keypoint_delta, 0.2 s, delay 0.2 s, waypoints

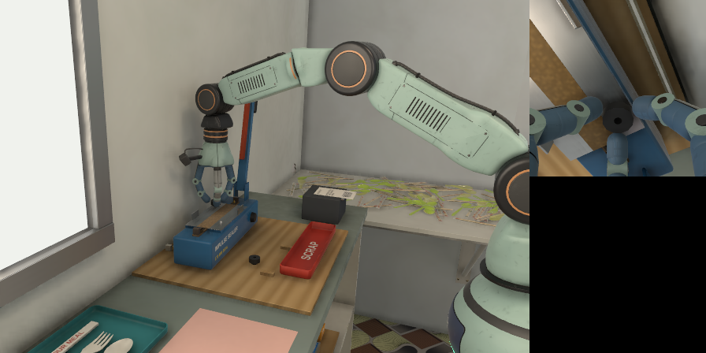R -115 350 1044, -1 100 1, -22 -1 98, 29, tips 0 -22 146, 20 11 146, -20 11 147. Base. Camera 456, 1 27 96, 100 -3 0

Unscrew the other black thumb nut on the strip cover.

R500501500499499509502500493t500504500i496498500m504498500 B500500500
